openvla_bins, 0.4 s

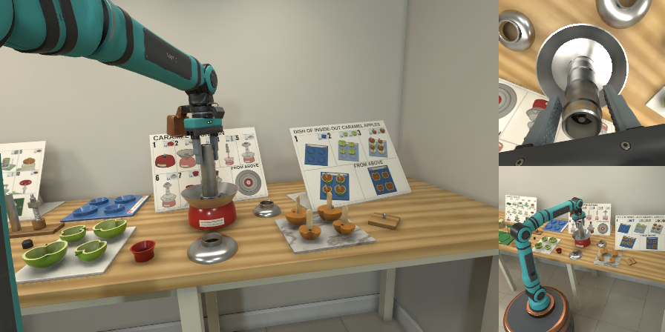R -127 -24 769, 6 98 21, -59 21 -78, 54. Base. Camera 337, -6 -98 -21

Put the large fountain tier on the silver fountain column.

127 97 121 128 128 128 131 128 128 128
